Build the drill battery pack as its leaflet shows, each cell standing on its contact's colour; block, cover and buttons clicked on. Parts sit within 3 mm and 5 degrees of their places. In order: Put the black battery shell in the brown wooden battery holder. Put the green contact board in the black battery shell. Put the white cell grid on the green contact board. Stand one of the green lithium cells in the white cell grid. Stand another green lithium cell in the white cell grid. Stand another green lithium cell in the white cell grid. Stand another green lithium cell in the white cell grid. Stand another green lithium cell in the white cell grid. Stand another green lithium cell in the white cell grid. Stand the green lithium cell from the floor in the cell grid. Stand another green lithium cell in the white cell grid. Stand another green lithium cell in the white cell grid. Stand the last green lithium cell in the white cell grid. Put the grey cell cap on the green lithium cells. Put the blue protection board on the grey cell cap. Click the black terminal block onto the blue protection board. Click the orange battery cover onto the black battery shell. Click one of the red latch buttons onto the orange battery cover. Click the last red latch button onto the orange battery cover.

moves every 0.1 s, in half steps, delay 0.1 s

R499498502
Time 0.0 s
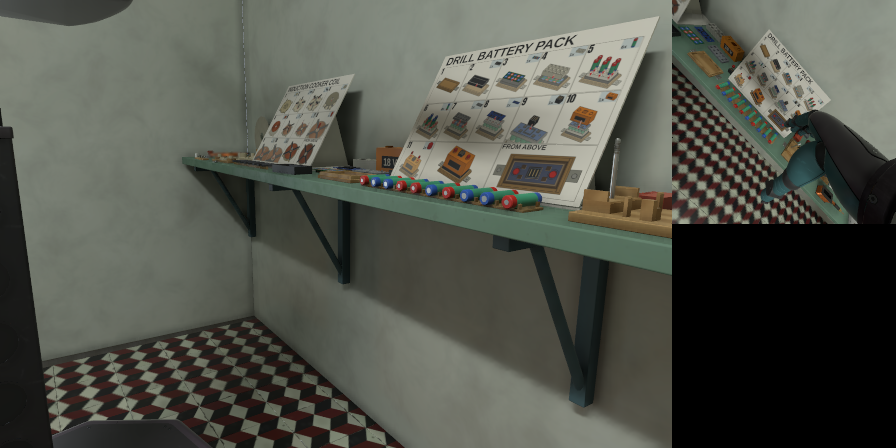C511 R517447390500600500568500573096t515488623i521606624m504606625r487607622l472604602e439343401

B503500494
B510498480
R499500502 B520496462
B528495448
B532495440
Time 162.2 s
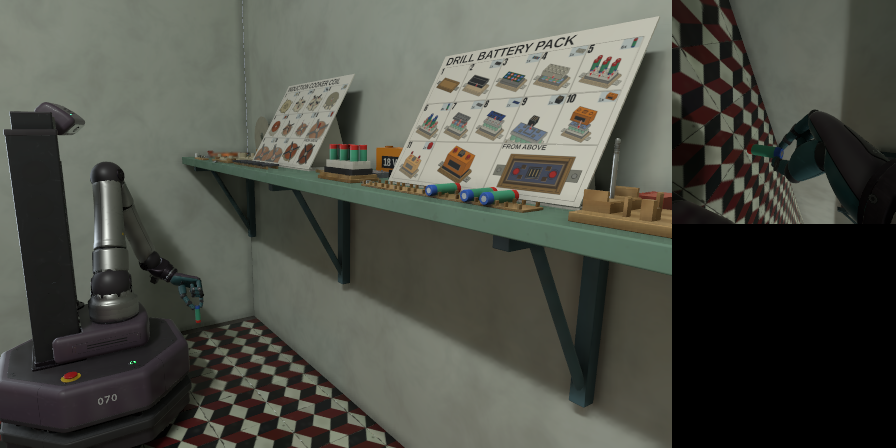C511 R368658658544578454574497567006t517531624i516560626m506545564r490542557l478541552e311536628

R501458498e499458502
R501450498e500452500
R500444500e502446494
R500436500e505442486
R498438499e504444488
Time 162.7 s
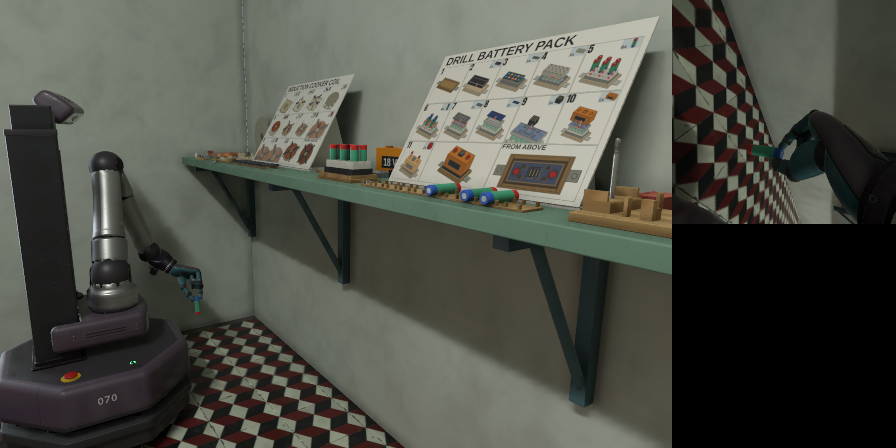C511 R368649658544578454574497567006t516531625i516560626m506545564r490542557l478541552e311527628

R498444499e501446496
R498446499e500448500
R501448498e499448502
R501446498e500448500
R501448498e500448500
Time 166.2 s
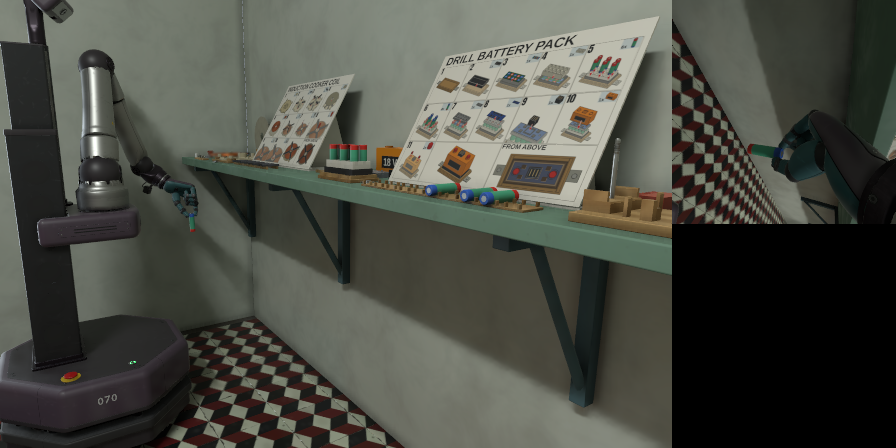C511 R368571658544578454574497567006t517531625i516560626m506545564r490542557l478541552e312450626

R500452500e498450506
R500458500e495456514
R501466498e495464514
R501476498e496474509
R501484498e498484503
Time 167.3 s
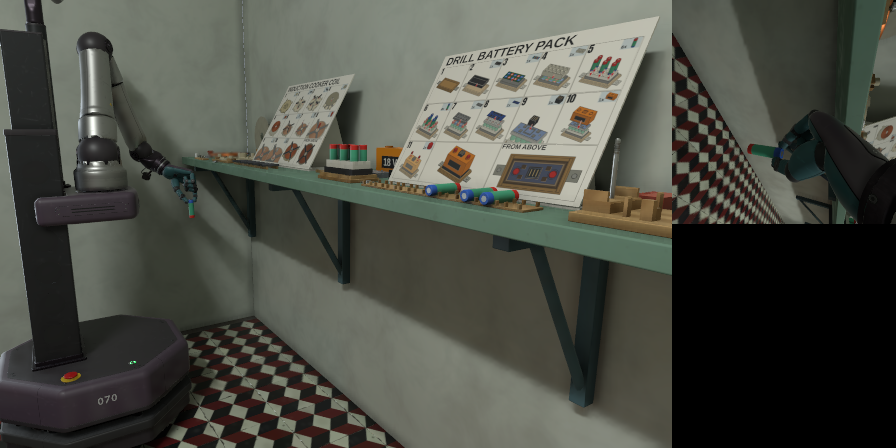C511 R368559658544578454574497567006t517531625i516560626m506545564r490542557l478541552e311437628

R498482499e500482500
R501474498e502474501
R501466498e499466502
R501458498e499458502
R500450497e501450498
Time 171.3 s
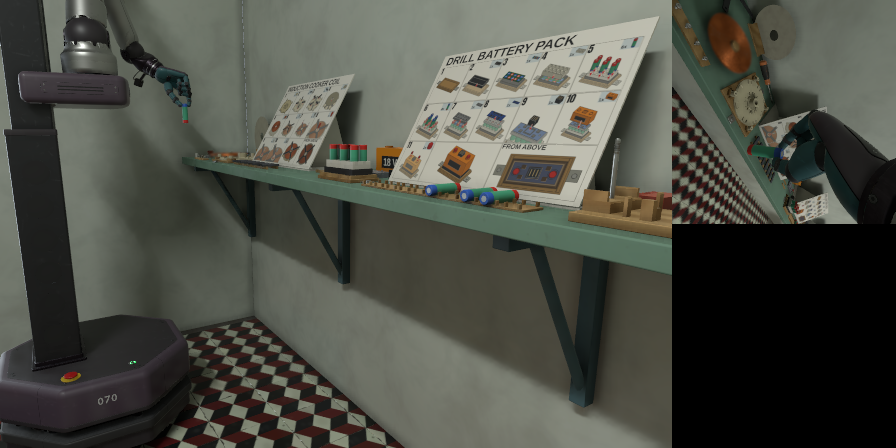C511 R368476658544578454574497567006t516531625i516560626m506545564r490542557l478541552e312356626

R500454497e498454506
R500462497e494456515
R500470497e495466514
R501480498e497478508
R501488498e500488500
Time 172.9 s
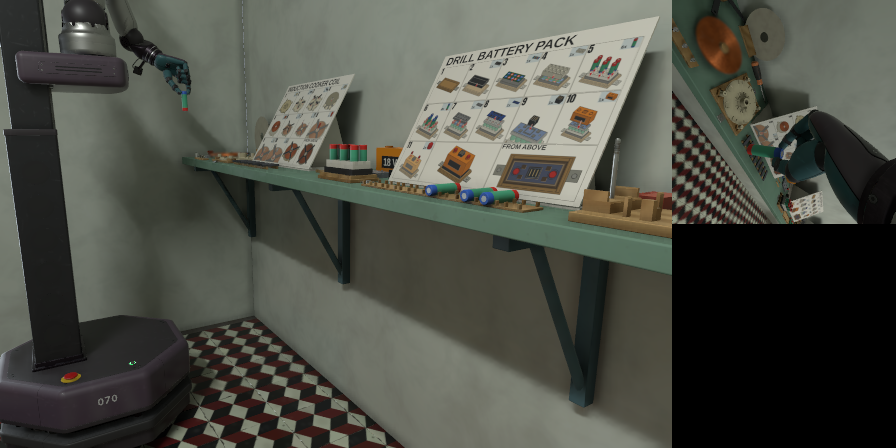C511 R369467657544577454574497567006t516531625i516560626m506545564r490542557l478541552e312345627

B499468500
B499462500
B500457500
B500452500
B499447500
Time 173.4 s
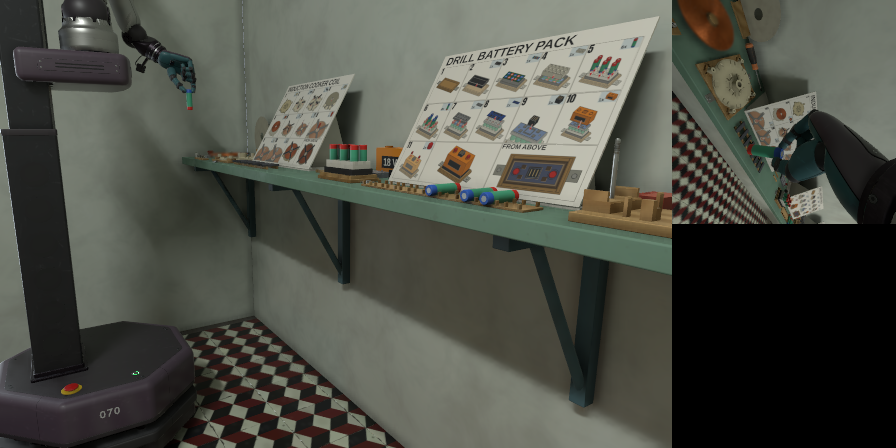C511 R379467641544578454574497567006t516531625i516560626m506545564r490542557l478541552e322345611

B499443501
B499439501
B499435500
B499432500
B499430500
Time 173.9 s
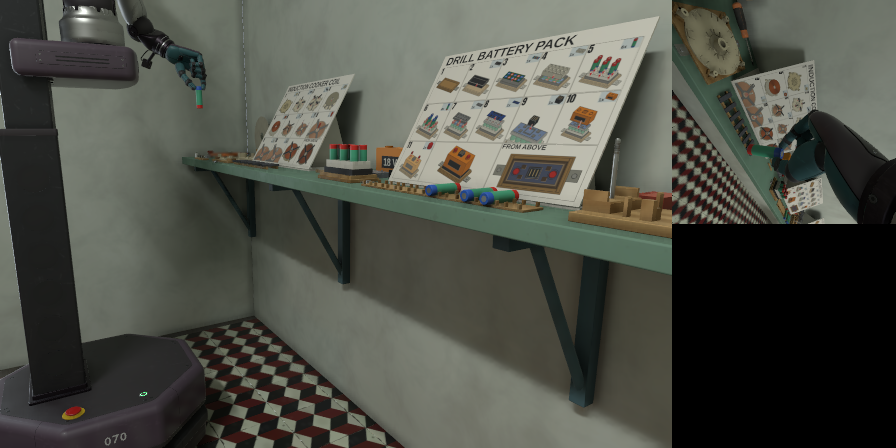C511 R395467614544578454574497567006t516531625i516560626m506545564r490542557l478541552e338345584

B499428500
B499427500
B499427500
B499428500
B499429500
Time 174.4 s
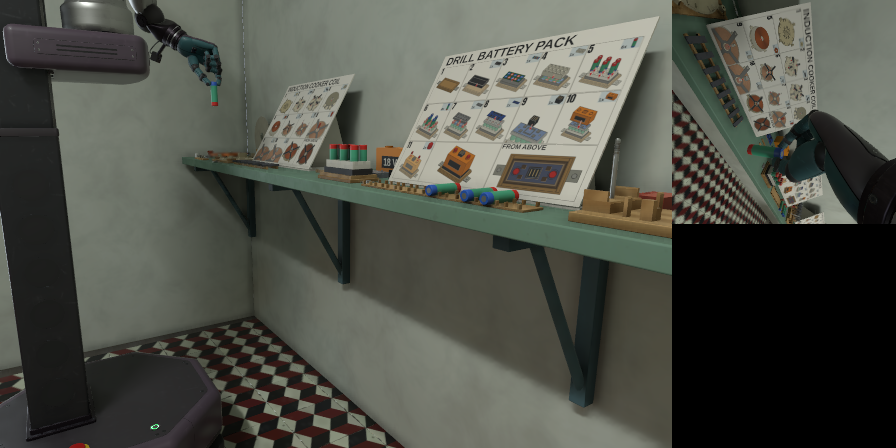C511 R416467581544578455574497567006t516531625i516560626m506545564r490542557l478541552e359345551

B499430501
B499432501
B499435500
B499438500
B499442500
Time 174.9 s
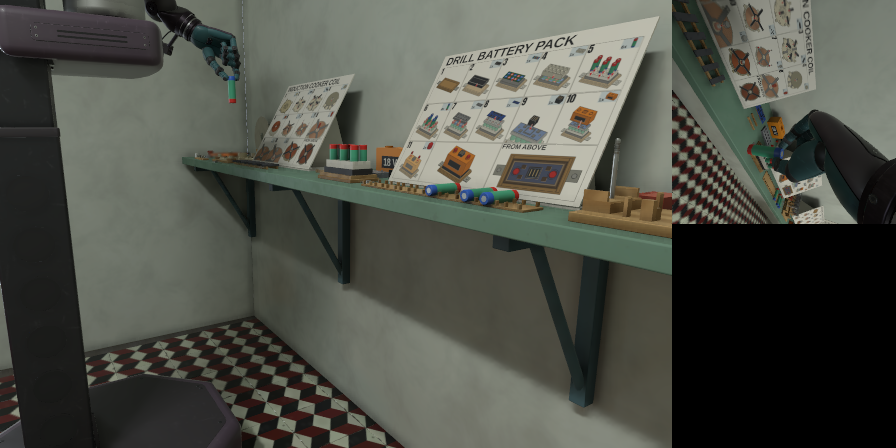C511 R435467549544578455574497567006t516531625i516560626m506545564r490542557l478541552e378345519

B499446500
B499451500
B499457500
B500463500
B500469500
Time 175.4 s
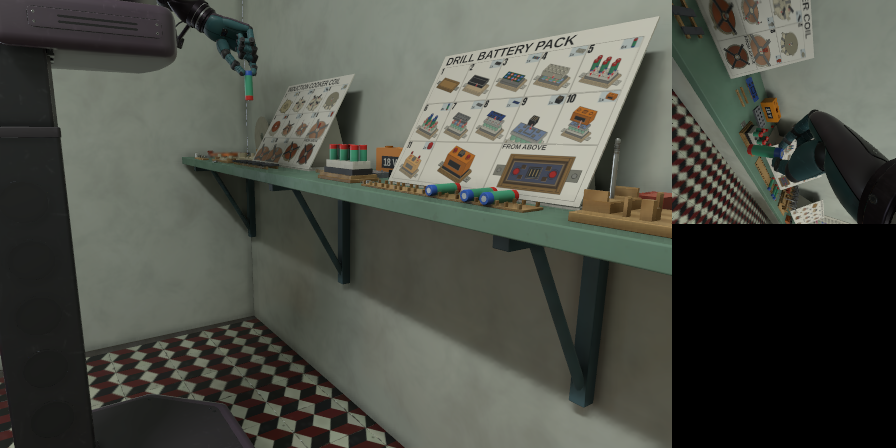C511 R450467525544578455574497567006t516531625i516560626m506545564r490542557l478541552e393345495

B500474500
B499481500
B500488500
B500495500
hold
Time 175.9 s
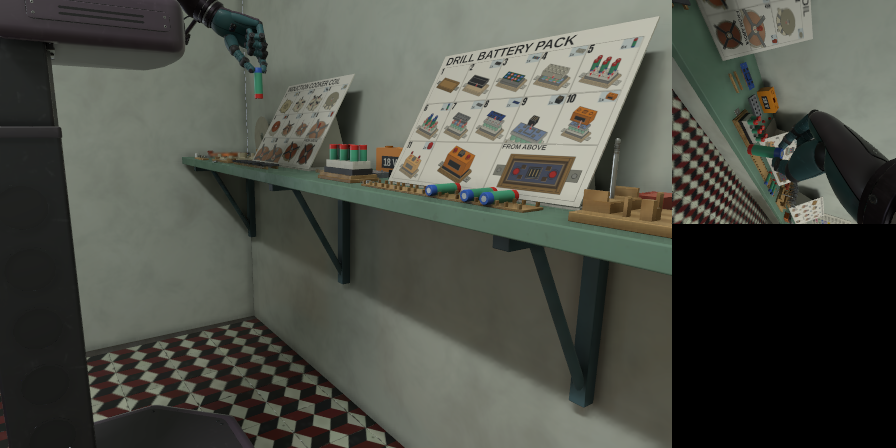C511 R457467514544578455574497567006t516531625i516560626m506545564r490542557l478541552e400345484

hold
hold
hold
R526510499
R552522504
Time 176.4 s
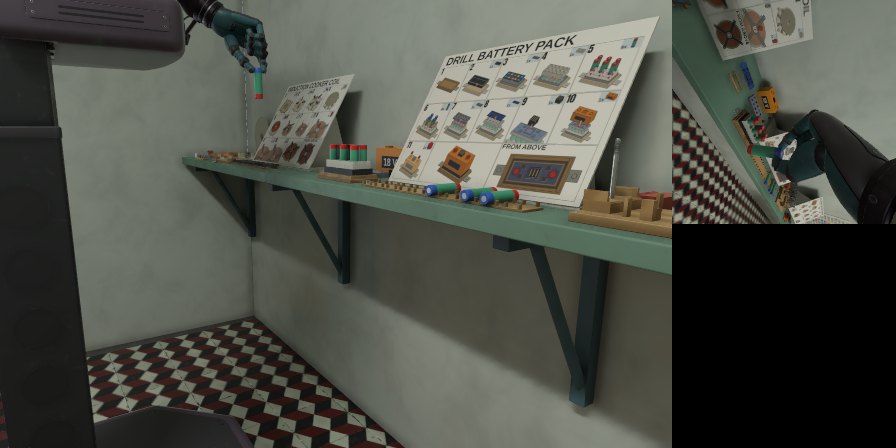C511 R457467514544578455574497567006t516531625i516560626m506545564r490542557l478541552e400345484

R581534509
R597540511t502509498
R607542511502500501500t502510497i501491497r500500499
R610544511t502512496i502489496l500501499
R610544511t501513496i502488496m500500499r500501499e540558583
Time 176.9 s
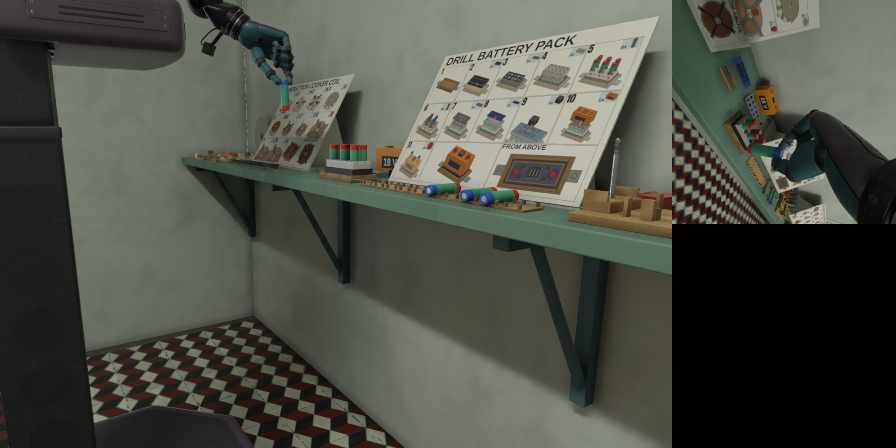C511 R473474516543578454574498567006t517532625i516560626m506545564r490542557l478541552e403352497

R607544511t500514495i502486495
R607544511t500515495i502485495
R604544511
R588544509
R565540507502500501500
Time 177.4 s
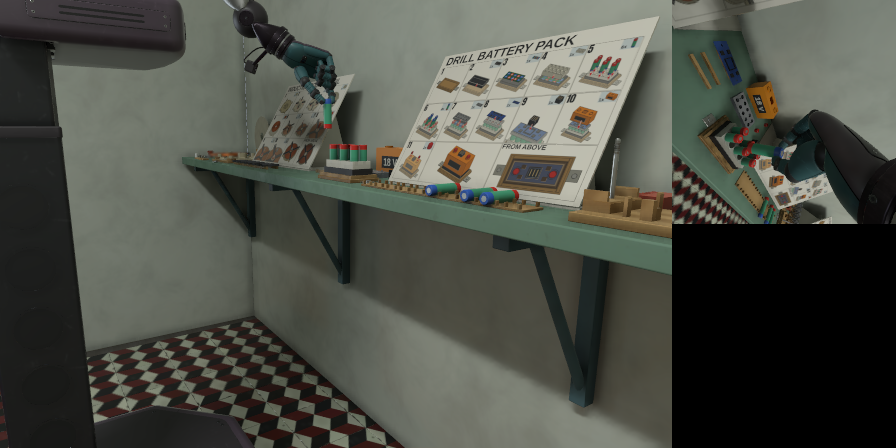C511 R496484519543578454574498567005t517532624i516560625m506545563r490543556l478542551e415364513

R536526502
R514512501
Rt500512496i502487495m500501500
Rt499508498i501491497r500500499
Rt499506498i501493498
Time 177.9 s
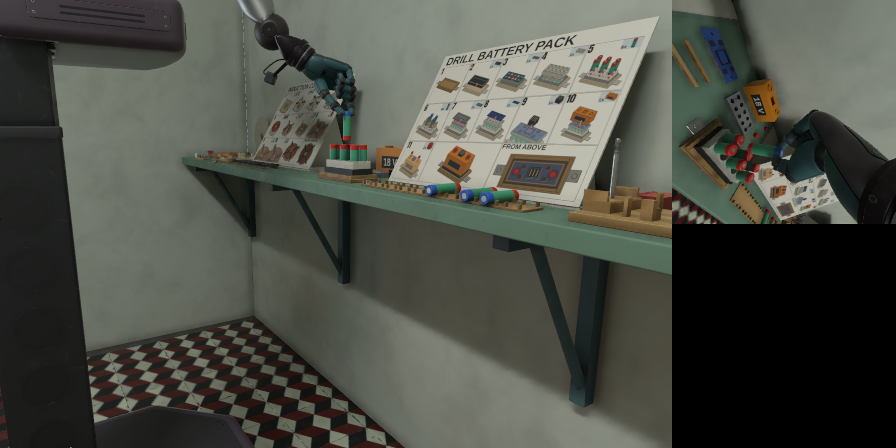C511 R505489520542578455575498567005t517532624i516560625m506545563r490543556l478542551e422370518

Rm500500501r500500501
Rl501499501
Rm500499501
R501498496
hold
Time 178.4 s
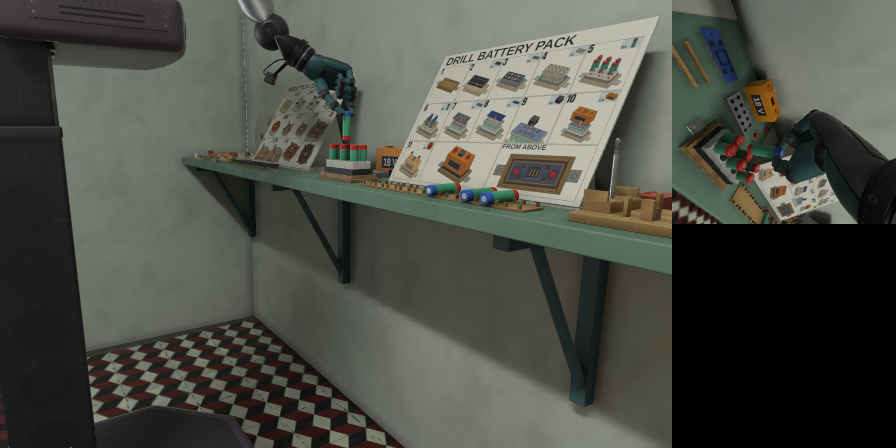C511 R505489520542578455574498567006t517531624i516560625m506545564r490543557l478541552e422370518

hold
hold
R498518496
R498536496
R500552497
R500550497501498498500
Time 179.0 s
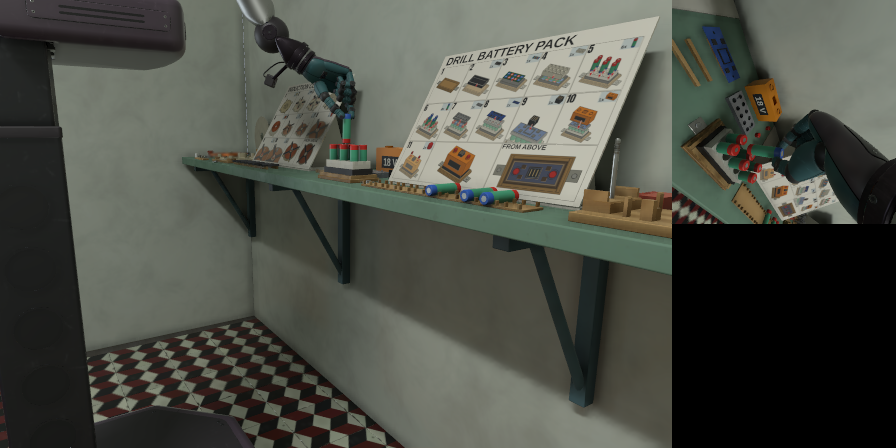C511 R505492520542578455575498567006t517531624i516560625m506544564r490543557l478541552e424372519

R500536497
hold
hold
hold
hold
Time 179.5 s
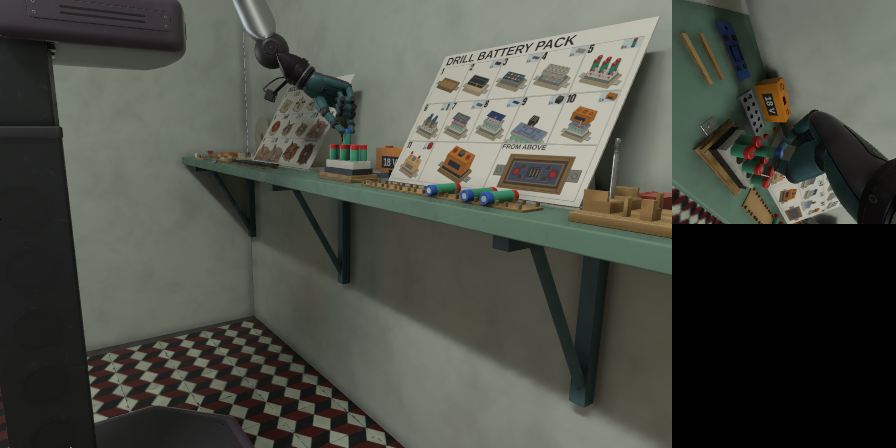C511 R505499520543578455574498567006t517531624i516560625m506544564r490543557l478541552e428377522

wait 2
R500500497
R500502497
R500506497
R500508497
R500510497
R500510497500500497500
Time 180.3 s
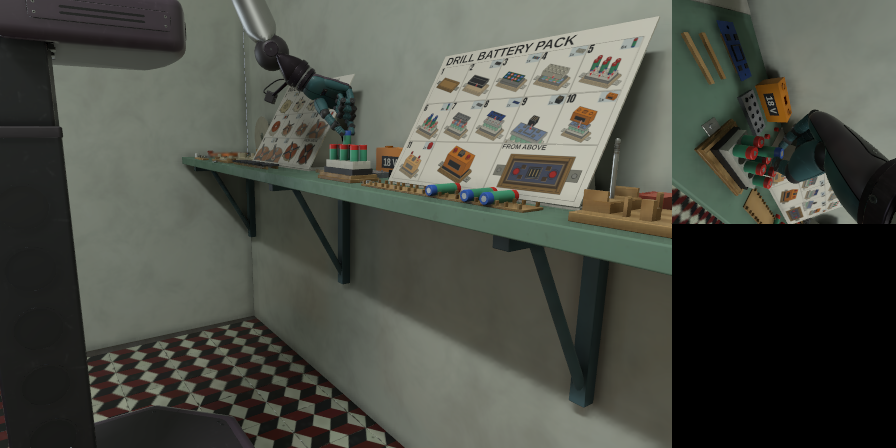C511 R505500520543578455574498567006t517531624i516560625m506544564r490543557l478541552e428378522

R500510497
R498506499
hold
hold
hold
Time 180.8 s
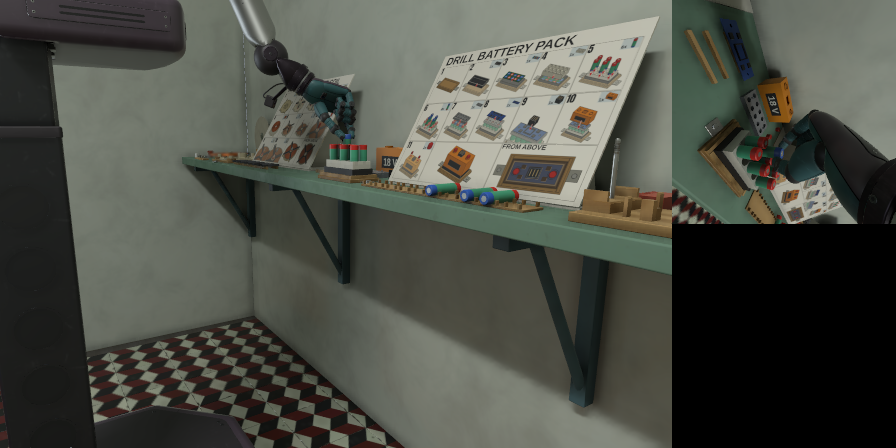C511 R505502520544578455574497567006t517531624i516560625m506544564r490543557l478541552e428380524

R500510497
R500520497
R500528497
R500528497t500505499i501494498
R500520497t500502500i500498500
Rt500499500i500501500
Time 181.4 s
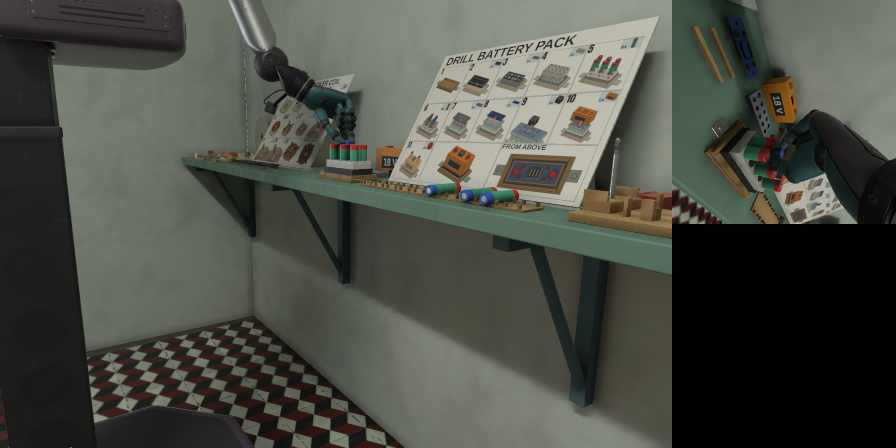C511 R505506520544578455574497567006t517531624i516560625m506544564r490543557l478541552e430384525

Rt500497500i500503500
Rt500496500i500504500
hold
Rt500499500i500504500m500500502r500500502l500500502
Rt499500500l500499504
